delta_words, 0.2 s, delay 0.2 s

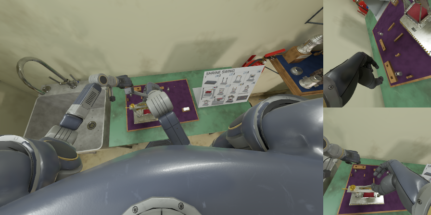R -84 493 270, -42 91 8, 19 0 98, 24, tips 15 27 124, 24 66 125, 6 67 126, -10 41 66, -21 38 59. L -244 653 431, -19 92 34, -94 -6 -34, 16, tips 15 -25 124, 15 -68 125, 6 -44 74, -10 -40 66, -21 -39 60. Base. Head -9 67. Camera 824, 0 92 38, 100 0 0

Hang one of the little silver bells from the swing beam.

R left 1 tipaway 0 close 1t500500500i500501500m500500500r500500500l501500499 L left 7 down 49 away 6 tipaway 15 cw 6 tipleft 2 open 4t499502500i499498500m500500500r500500500l500500500 B500500500 E500500
